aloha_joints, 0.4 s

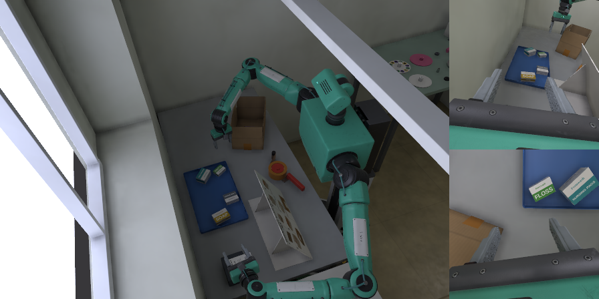R joints 93 61 -103 113 88 -81 -56, 523 -318 206, -1 -1 -100, 95 30 -1, 78. L joints 41 69 -37 86 146 -71 100, 599 385 331, 21 -94 -26, -98 -21 -1, 70. Torso joints 689. Base. Camera 641 981 1635, -6 -66 -75, -98 19 -8
[0.714, 1.201, -0.642, 1.505, 2.547, -1.234, 1.746, 0.64, 1.631, 1.070, -1.789, 1.973, 1.534, -1.414, -0.974, 0.71, 0.689, 0.000, 0.000, 0.000]

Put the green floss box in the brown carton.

[0.713, 1.203, -0.641, 1.507, 2.548, -1.234, 1.747, 0.64, 1.465, 0.875, -1.867, 1.763, 1.424, -1.213, -1.261, 0.74, 0.689, 0.000, 0.000, 0.001]
